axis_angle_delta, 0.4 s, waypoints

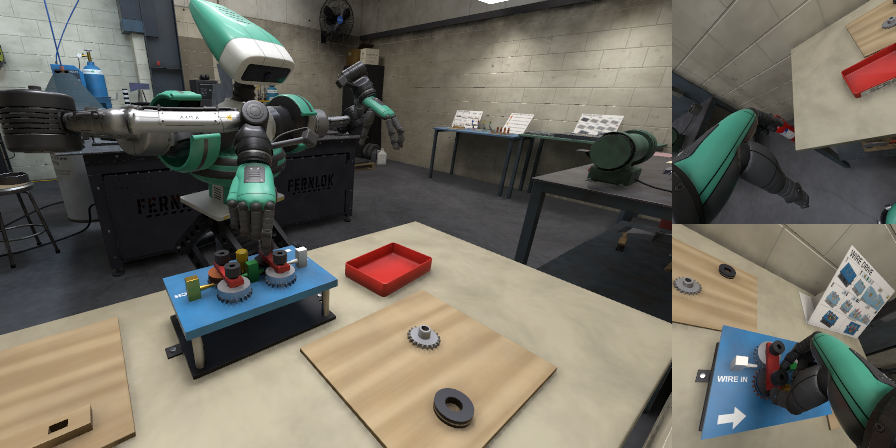R 439 -318 138, 0 1 -100, 68 -74 -1, 17, tips 15 25 124, 15 70 125, 6 43 74, -10 40 66, -21 39 59. L 379 228 252, 1 0 -100, -100 0 -1, 96, tips 15 12 123, 21 -106 124, 4 -106 125, -13 -107 122, -28 -104 102. Base. Camera 828 -694 383, -51 78 -36, 83 55 3

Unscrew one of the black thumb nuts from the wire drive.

right position: 0.0 0.0 0.0; rotation: -0.01 0.01 -1.00 51.6; gripper: 1.7; thumb: 0.1 0.0 0.0; index: 0.0 0.0 0.0; middle: 0.0 0.0 0.0; ring: 0.0 0.0 0.0; little: 0.0 0.0 0.0
left position: 0.0 0.0 0.0; rotation: -0.90 0.39 -0.19 0.1
base: 0.0 0.0 0.0
